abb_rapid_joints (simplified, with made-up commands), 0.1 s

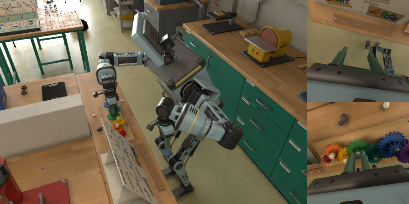R joints 120 21 -86 101 -86 94 -94, 468 -47 106, 0 0 -100, -11 -99 0, 17. L joints 148 84 -96 128 -71 108 -138, 343 387 195, 0 0 -100, -9 -100 0, 60. Torso joints 398. Base. Camera 777 1168 1131, -34 -71 -62, -90 44 -1
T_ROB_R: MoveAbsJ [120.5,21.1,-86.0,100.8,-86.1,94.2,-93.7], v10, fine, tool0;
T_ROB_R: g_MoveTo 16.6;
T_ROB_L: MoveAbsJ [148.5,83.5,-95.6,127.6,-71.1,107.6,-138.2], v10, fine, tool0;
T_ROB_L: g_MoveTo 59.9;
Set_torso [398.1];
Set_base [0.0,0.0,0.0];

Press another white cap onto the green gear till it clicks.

T_ROB_R: MoveAbsJ [120.0,21.1,-86.3,100.9,-86.6,93.8,-93.6], v40, fine, tool0;
T_ROB_R: g_MoveTo 7.8;
